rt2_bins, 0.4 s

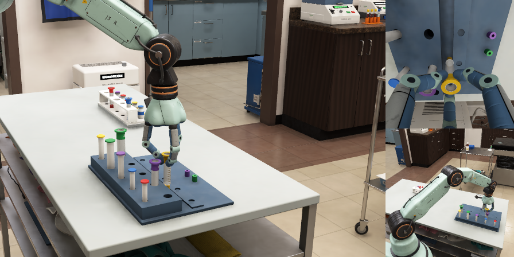R 513 -375 89, 2 -3 -100, 87 -50 4, 10, tips 0 -12 145, 12 8 145, -12 6 145. Base. Camera 1 -1417 540, 46 83 -31, 88 -48 2

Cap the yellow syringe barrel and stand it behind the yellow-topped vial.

0 128 128 132 128 128 128 213 128 126 131 132 129 133 125 130 133 128 128 128
